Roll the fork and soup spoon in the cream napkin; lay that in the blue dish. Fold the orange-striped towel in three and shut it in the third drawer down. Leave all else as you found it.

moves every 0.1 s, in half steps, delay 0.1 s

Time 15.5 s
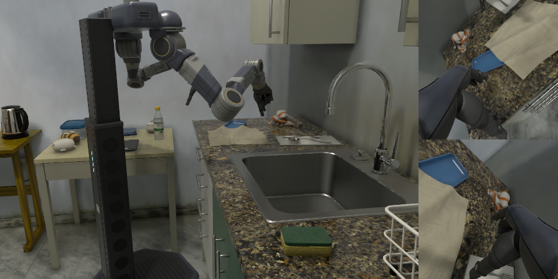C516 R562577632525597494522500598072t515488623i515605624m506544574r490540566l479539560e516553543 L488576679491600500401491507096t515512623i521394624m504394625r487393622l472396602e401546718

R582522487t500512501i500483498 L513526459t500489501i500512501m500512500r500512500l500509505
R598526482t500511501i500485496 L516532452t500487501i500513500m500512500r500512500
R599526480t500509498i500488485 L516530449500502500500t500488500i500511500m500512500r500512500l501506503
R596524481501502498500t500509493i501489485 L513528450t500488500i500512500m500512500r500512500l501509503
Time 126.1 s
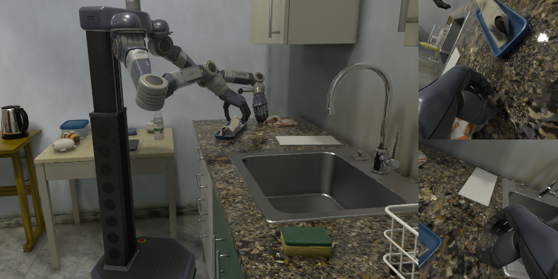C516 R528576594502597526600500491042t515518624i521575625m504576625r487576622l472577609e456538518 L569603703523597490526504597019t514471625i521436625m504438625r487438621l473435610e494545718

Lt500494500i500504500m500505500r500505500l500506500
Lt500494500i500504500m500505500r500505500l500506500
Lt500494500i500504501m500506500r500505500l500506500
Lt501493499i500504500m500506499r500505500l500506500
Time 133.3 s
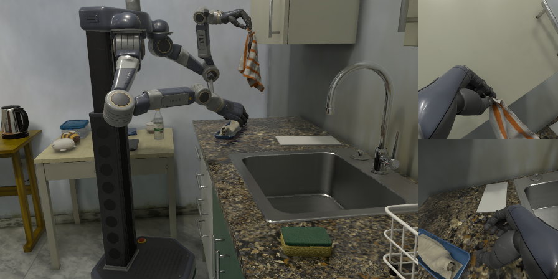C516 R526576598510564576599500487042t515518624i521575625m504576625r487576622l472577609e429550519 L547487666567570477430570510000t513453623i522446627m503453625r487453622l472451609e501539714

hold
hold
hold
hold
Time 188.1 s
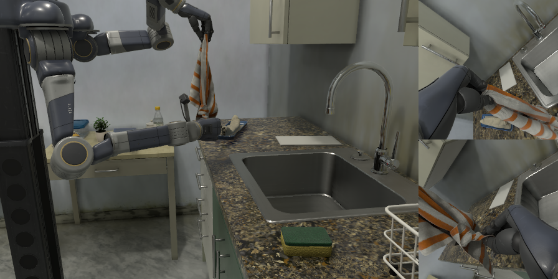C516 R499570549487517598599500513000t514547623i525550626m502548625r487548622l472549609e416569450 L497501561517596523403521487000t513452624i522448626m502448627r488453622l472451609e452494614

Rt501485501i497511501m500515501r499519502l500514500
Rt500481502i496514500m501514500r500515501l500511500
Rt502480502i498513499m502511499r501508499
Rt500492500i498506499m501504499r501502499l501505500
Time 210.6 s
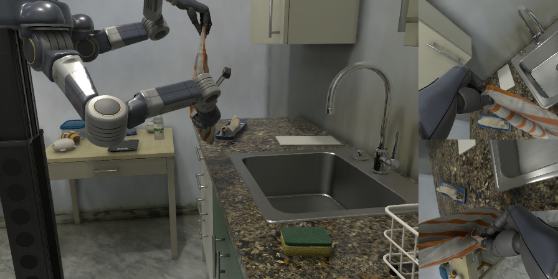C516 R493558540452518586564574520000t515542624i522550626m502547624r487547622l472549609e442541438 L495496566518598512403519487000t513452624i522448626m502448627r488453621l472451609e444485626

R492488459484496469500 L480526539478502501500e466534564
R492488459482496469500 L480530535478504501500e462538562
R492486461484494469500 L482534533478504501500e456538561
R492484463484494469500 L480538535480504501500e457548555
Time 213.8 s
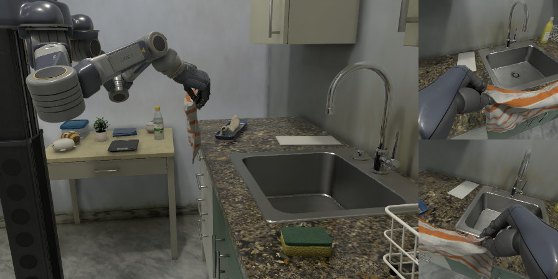C516 R492544514501586551599491513000t516543624i523551626m507549626r487547622l472549609e426524418 L483544586514582444401509488000t513452624i522448626m502447628r488453622l472451609e396552645

hold
hold
hold
R504540494502500498500e482524499 L504540498
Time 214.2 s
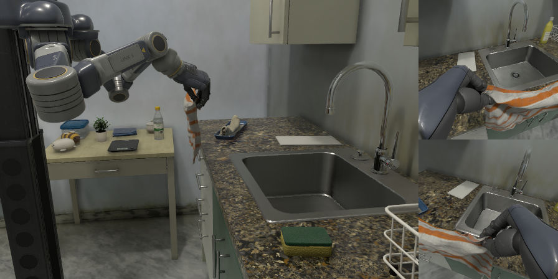C516 R492544514501586551599491513000t516543624i523551626m507549626r487547622l472549609e426524418 L483544586514582444401509488000t513452624i522448626m502447628r488453622l472451609e396552645

R511582489504500496500e462554502 L510580497500500498500
R511596487506500496500e455566507 L510594493500500496500
R511594487508500497500e457560509 L510592493500500494500
R515592487508500497500 L514592495
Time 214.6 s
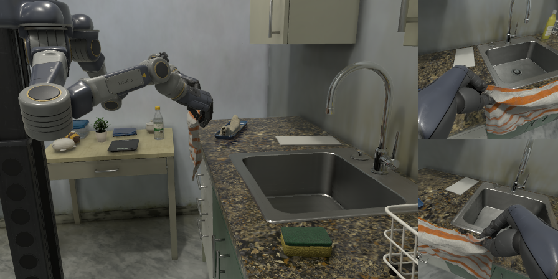C516 R495563511503584555599489512000t516543624i523550626m507549626r487547622l472549609e417536420 L486563585516581444401511488000t513452624i522448626m502447628r488453622l472451609e387563635

R523590489506498496500 L520590497500498496500
R534586494504498500500 L534586500500498500500e497514476
R548580499502500504500 L548578503500500504500
R566566504499500510500 L566566508499500510500
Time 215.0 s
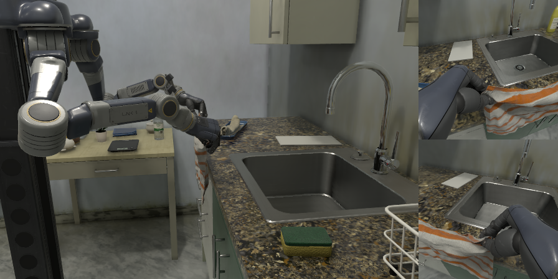C516 R502582510502582558598488513000t516543624i523550626m507549626r487547622l472549609e418543423 L493582584516582444401511488000t513452624i522448626m502447628r488453622l472451609e387567629

R578552509499502514500e582486529 L577552511497500514500
R586536509499502512500 L585538511497500512500
R585528511497500510500 L585526511499498510500
R576516509498500502500 L579512511500498502500
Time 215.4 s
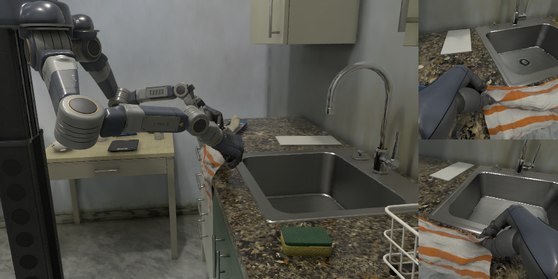C516 R521592512494582557599498513000t516543624i523551626m507549626r487547622l472549609e436541432 L511592587508582444401501488000t513452624i522448626m502447628r488453622l472451609e405560633

R566506508500502492500 L574502509500498492500e564470496
R562500506501502488500 L570496508501498488500
R558498508501502488500 L564492508501500488500
R534498504 L540494504500500492500
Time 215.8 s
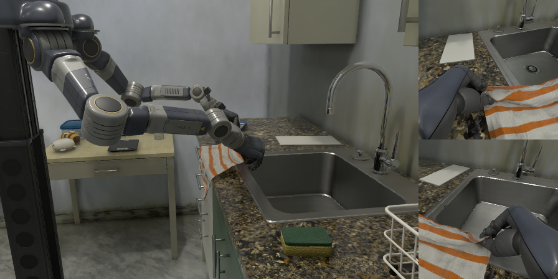C516 R535593514499582557599492513000t516543624i523551626m507549626r487547622l472549609e443542440 L527593589513582444401507488000t513452624i522448626m502447628r488453622l472451609e417555631

R510498501 L514496501
hold
hold
hold
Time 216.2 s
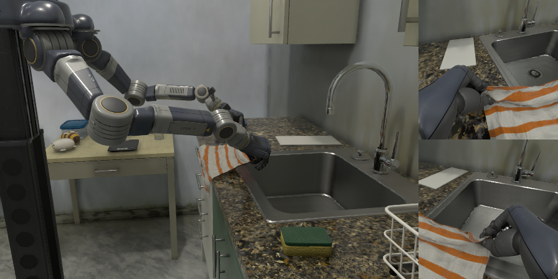C516 R537593514500582557599491512000t516543624i523551626m507549626r487547622l472549609e444543441 L529592589514582444401508488000t513452624i522448626m502447628r488453622l472451609e419554631

hold
L498500500
L498500500
hold
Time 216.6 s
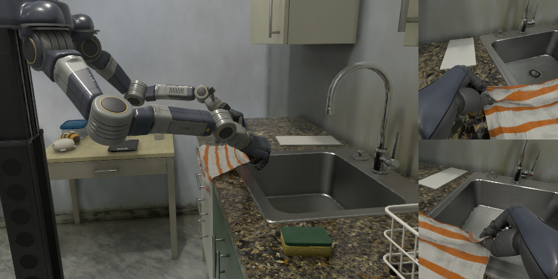C516 R537593514500582557599491512000t516543624i523551626m507549626r487547622l472549609e444543441 L529593589514582444401508488000t513452624i522448626m502447628r488453622l472451609e419554630

hold
hold
hold
hold
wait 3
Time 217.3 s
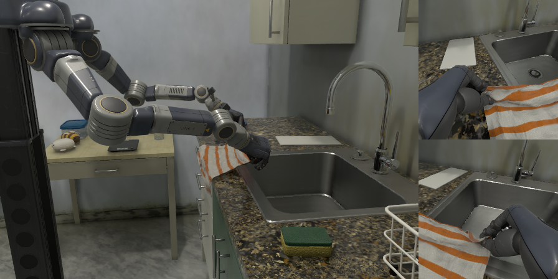C516 R537593514500582557599491512000t516543624i523551626m507549626r487547622l472549609e444543441 L529593589514582444401508488000t513452624i522448626m502447628r488453622l472451609e419554630

hold
hold
hold
hold
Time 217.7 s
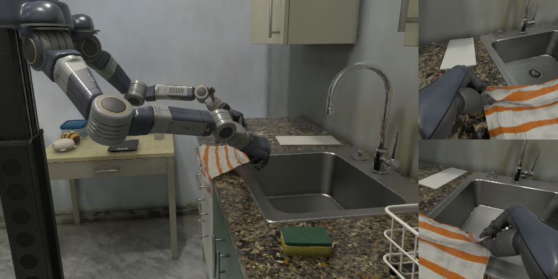C516 R537593514500582557599491512000t516543624i523551626m507549626r487547622l472549609e444543441 L529593589514582444401508488000t513452624i522448626m502447628r488453622l472451609e419554630

hold
hold
R510498501512498497500 L502500502488502493500
R522500499524496493500 L508500504477502487500
R526502500529494492500 L510502507473502486500
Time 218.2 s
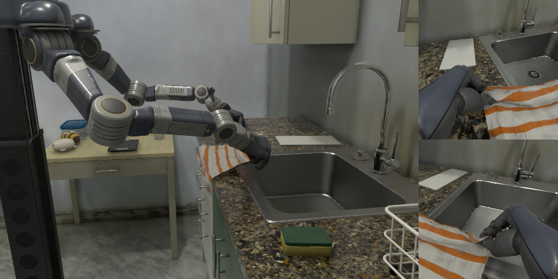C516 R539592514501578562599489513000t516543624i523551626m507549626r487547622l472549609e443547445 L530593589516578439401511488000t513452624i522448626m502447628r488453622l472451609e418557629

R528502500529494492500 L510502507475504486500
R526502500529496492500 L508502506475504484500
R520502499529496490500 L506500504475504482500
R498496500521496479500 L494494502486502475500
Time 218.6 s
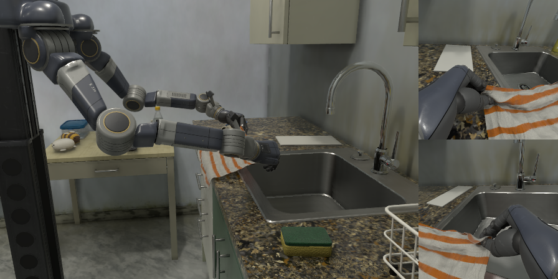C516 R545593515502562578597481513000t516543624i523551626m507549626r487547622l472549609e445554456 L533593590522563425403519488000t512452624i522448626m502447628r488453622l472451609e419560622

R476488499512498469500 L482488499496502466500
R466486494508500462500e456540503 L474486498500502460500
R464486494508500462500e459536510 L472488496500502460500
R464490494506500462500 L474490496502500462500
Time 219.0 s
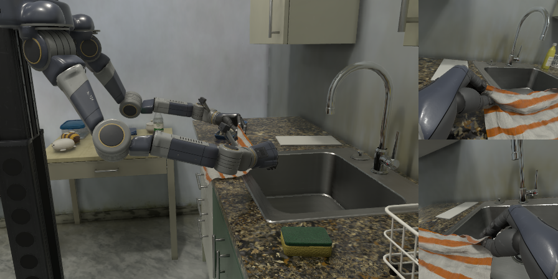C516 R542590514514552584590457512000t516543624i523551626m507549626r487547622l472549609e436563458 L530590590535552422410543488000t512452624i522449626m502447628r488453622l472451609e413568616

R464492496506498462500 L476492497504500462500
R462494498506498462500 L476494497504500462500
R462496498504500464500 L476496497504500464500
R476496499501500478500 L482496497503500478500
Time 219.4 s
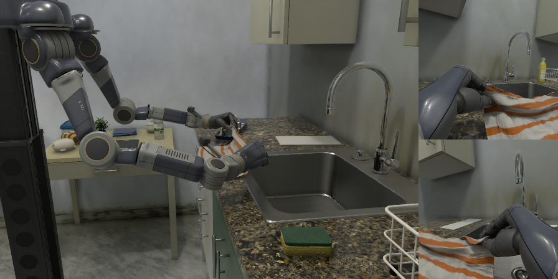C516 R535589513527543586574434509000t516543624i523551626m507549626r487547622l472549609e427569463 L525589589549543424426566489000t512452624i522449626m502447628r488453622l472451609e409571609

R490496499
L498498500500502498500
hold
hold
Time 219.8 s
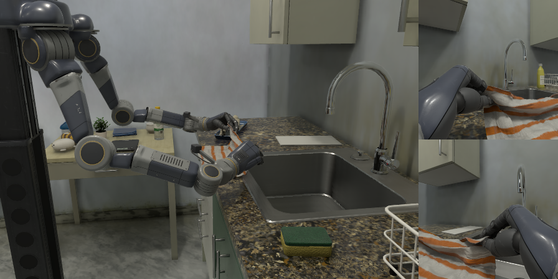C516 R533588513530541586570429509000t516543624i523551626m507549626r487547622l472549609e427570463 L524588589551540424430571490000t512452624i522449626m502447628r488453622l472451609e409571609

hold
hold
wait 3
R494500496 L494500504
R491500491500500498500 L490500505
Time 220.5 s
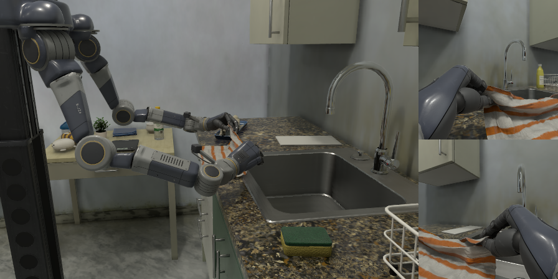C516 R533588513530541586570429509000t516542624i523551626m508549626r487547622l472549609e427570463 L524588589551540424430571490000t512452624i522449626m502447628r488453622l472451609e409572609

R485504491500500496500 L486504505500500498500
R480510493502500494500 L484510503500502494500
R478516495502500494500 L484514501502502494500
R478514497500500494500 L484514497502500494500
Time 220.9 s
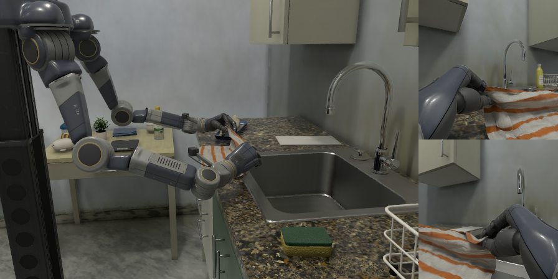C516 R530590511531539587568427508000t516543624i523551626m508549626r487547622l472549609e424571464 L522590590551539424432573491000t512452624i522449626m502447628r488453622l472451609e408572609

R486508497500500496500
L494502500500500498500
R496498500
hold
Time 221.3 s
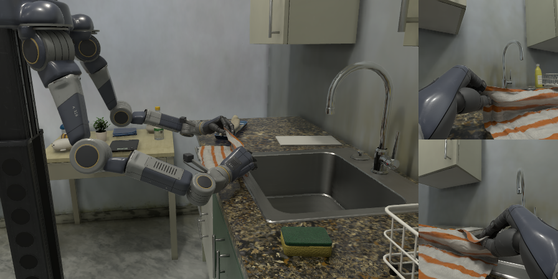C516 R528592511532538587566426508000t516542624i523551626m508549626r487547622l472549609e423572465 L520592590553539424433574492000t512452624i522449626m502447628r488453622l472451609e407573608

hold
R498498500
hold
R498494500502498504500 L498494500500502502500
R500484498507492514500 L496486500498502506500e497498512
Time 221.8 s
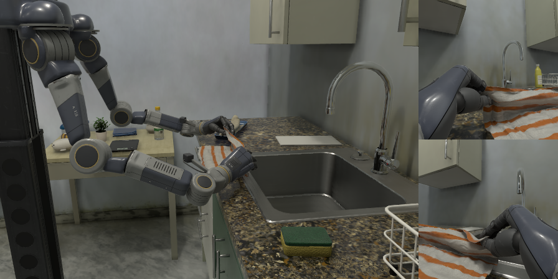C516 R528592511531538587567427508000t516542624i522551626m508549626r487547622l472549609e423572464 L520592590552539424433574492000t512452624i522449626m502447628r488453622l472451609e407573608

R500476498513486521500 L494480500496504508500
R498476498514484525500 L494480500493504510500
R498476498514484525500 L494480500493504510500
R496478498517484523500 L494482502496504508500
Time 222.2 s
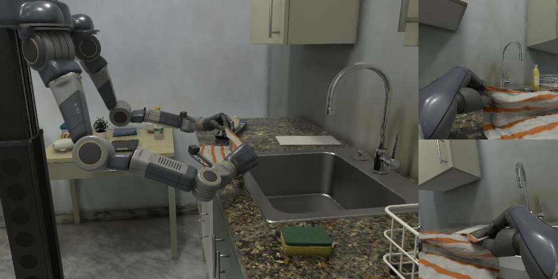C516 R527587511514533593578439510000t516542624i522551626m508549626r487547622l472549609e427569461 L519588590547539421428568491000t512452624i522449626m502447628r488453622l472451609e405573610

R496480498519486521500e527480486 L494486500494506506500
R496482498521486519500e529480492 L494488502492506503500
R496484498521486517500 L494490502492506502500
R494486500521484517500 L494492502494506502500
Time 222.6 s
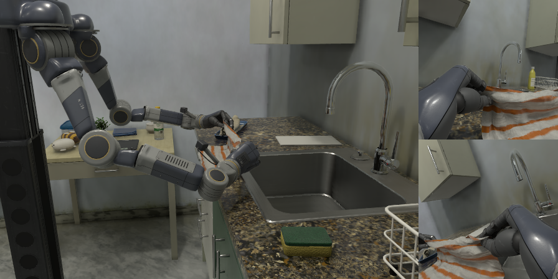C516 R526583510500519598586449510000t516542624i522551626m508549626r487547622l472549609e433565460 L518585589542536417425566490000t512452624i522449626m502447628r488453622l472451609e406572611

R494488500519488515500 L494492500494506502500
hold
hold
hold
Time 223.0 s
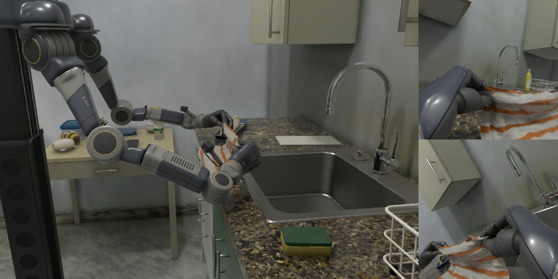C516 R526581510493511599588454511000t516542624i522551626m508549626r487547622l472549609e435564460 L518584589540535415424565491000t512452624i522449626m502447628r488453622l472451609e406571612

hold
hold
R498498500
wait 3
R488496493498500498500 L490496505498500492500
R479496489496500494500 L480494507499502484500
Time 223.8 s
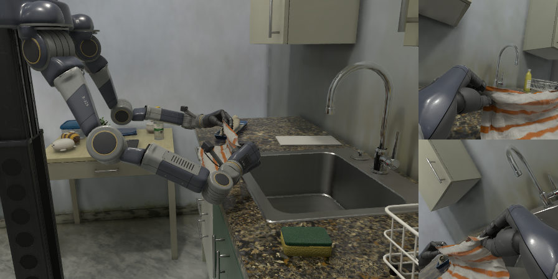C516 R525581510493512599588454511000t516542624i522551626m508549626r487547622l472549609e434564460 L517584590541533415426566490000t512452624i522449626m502447628r488453622l472451609e406572612

R465496490499502488500 L468494502499504478500
R458496493499502486500 L462494500497504476500
R472498494499502490500 L474498500
L490498501498502494500
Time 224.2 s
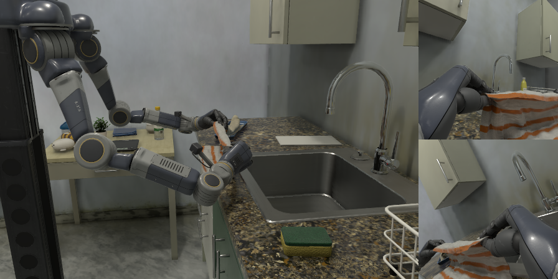C516 R518581509496514599584447511000t516542624i522550626m508549626r487547622l472549609e427568459 L511583590543527414436576491000t512452624i522449626m502447628r488453622l472451609e404573610

R498498498
hold
hold
hold
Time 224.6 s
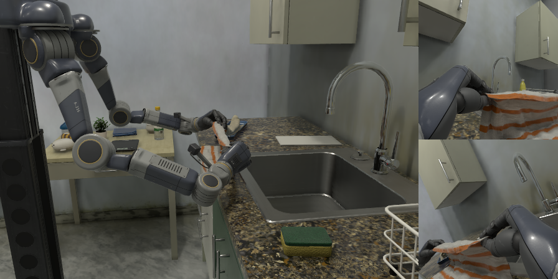C516 R519581509496514599584447511000t516542624i522550626m508549626r487547622l472549609e427568459 L511583590543526413436577491000t512452624i522449626m502447628r488453622l472451609e405573610

hold
R498498498
hold
hold
R510506501488508497500 L508506500506494506500
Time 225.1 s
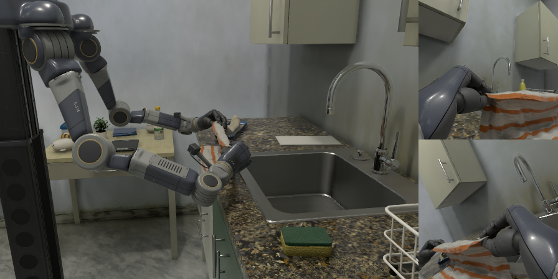C516 R519581509496514599584447511000t516542624i522550626m508549626r487547622l472549609e427568459 L511583590543526413436577491000t512452624i522449626m502447628r488453622l472451609e405573610

R522514503478514495500 L520512501509490513500
R524518505474518494500 L524514501511488513500
R523518509472518494500e490504493 L524514499513486513500
R523518509472518494500 L524516499513486513500
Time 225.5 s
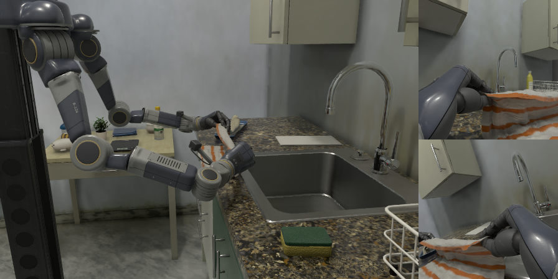C516 R525585510508531595583446511000t516542624i522551626m508549626r487547622l472549609e425569459 L517587590547537420430571492000t512452624i522449626m502447628r488453622l472451609e404573609

R524518507472518494500 L522516499511488513500
R517520509472518494500 L518518499511486513500
R511522509472518494500 L514520499513486515500
R504526506476516499500 L504524496517486515500e486502501
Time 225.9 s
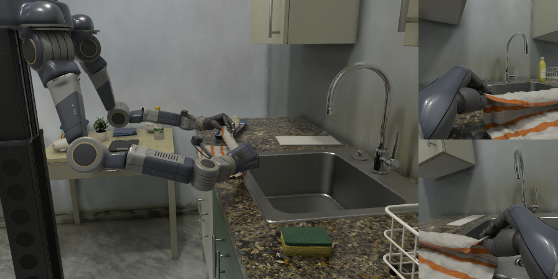C516 R530591511522549584583445511000t516542624i523551626m508549626r487547622l472549609e422571459 L522592590550549429424564491000t512452624i522449626m502447628r488453622l472451609e403574609

R498528504478514501500 L498526494519484513500e478506499
R492530503480514501500 L494528494519484511500
R488528503482512501500 L492526494517486511500
R492516503488508501500 L494514498512490507500
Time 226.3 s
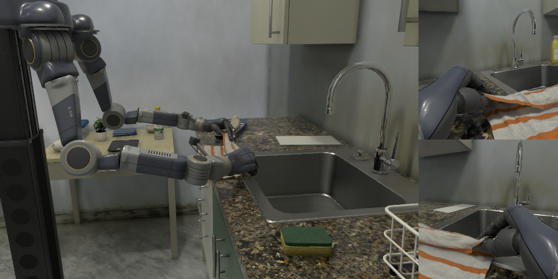C516 R529598512529561573584447511000t516542624i522551626m508549625r487547622l472549609e417573461 L521599589552563442419558490000t512452624i522448626m502447627r488453622l472451609e398575608

hold
R498500500
hold
hold
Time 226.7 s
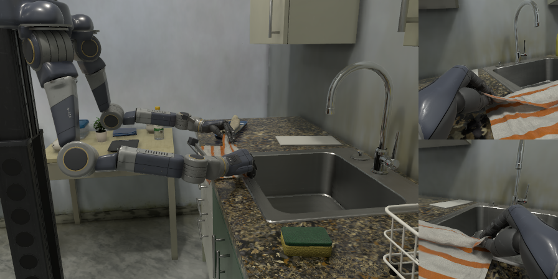C516 R529599512530563572584448510000t516542624i522551626m508549625r487547622l472549609e416573461 L521599589552565445419557490000t512452624i522448626m502447627r488453622l472451609e397576607

hold
hold
hold
hold
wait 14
